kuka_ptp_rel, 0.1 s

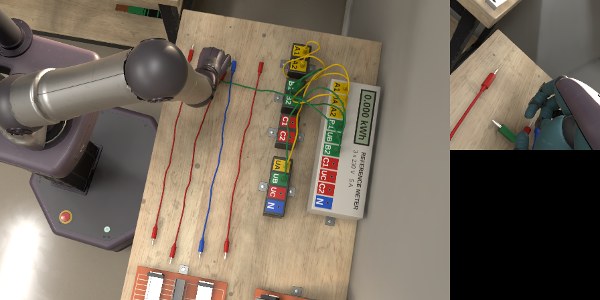R joints -16 55 14 117 -73 -24 -1, 349 276 41, 8 2 -100, -10 99 1, 9, tips 18 30 106, 18 64 108, 6 44 74, -10 40 66, -21 39 59. Torso joints 794. Base. Camera 540 -175 1435, -7 19 -98, 96 28 -2

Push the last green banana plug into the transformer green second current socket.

PTP_REL {A1 -1.32, A2 -0.11, A3 -1.09, A4 0.90, A5 4.10, A6 -1.88, A7 -3.36}
GRIP(9.4)
